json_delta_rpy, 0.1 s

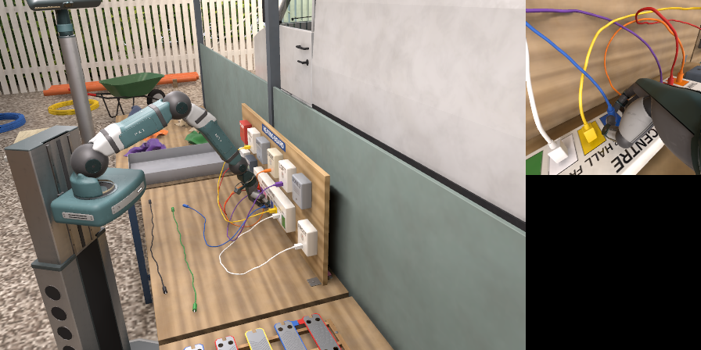R 537 438 115, 78 -4 -62, -46 64 -61, 3, tips 18 33 106, 18 58 109, 7 46 62. Base. Camera 939 -1106 964, -24 88 -40, 97 25 -4

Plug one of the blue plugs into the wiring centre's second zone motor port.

{"arm": {"position": {"x": 1.0, "y": 1.0, "z": -0.1}, "grip": 0.00}}
